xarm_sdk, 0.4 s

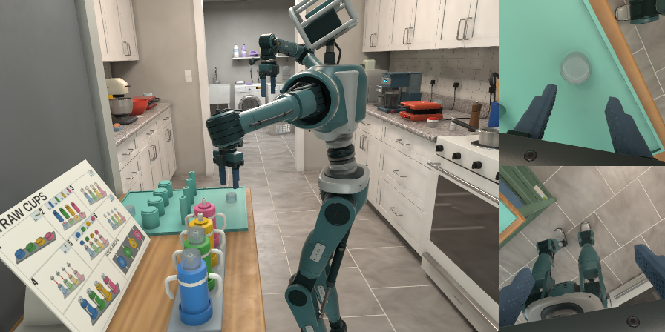R 316 -156 371, 0 0 -100, 0 -100 0, 110. L 333 233 86, 0 0 -100, -94 33 0, 54. Base. Camera -205 1281 522, 38 -87 -30, -92 -39 -3
right.set_servo_cartesian([316.4, -156.3, 371.1, -180.0, 0.1, 0.0])
right.set_gripper_position(850)
left.set_servo_cartesian([332.6, 233.1, 86.3, 179.8, 0.2, -109.2])
left.set_gripper_position(417)
base.move(0.0, 0.0, 0.0)

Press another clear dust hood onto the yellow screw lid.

right.set_servo_cartesian([316.1, -156.3, 371.2, -179.9, 0.1, 0.0])
left.set_servo_cartesian([338.2, 213.9, 70.0, 180.1, 0.1, -109.2])
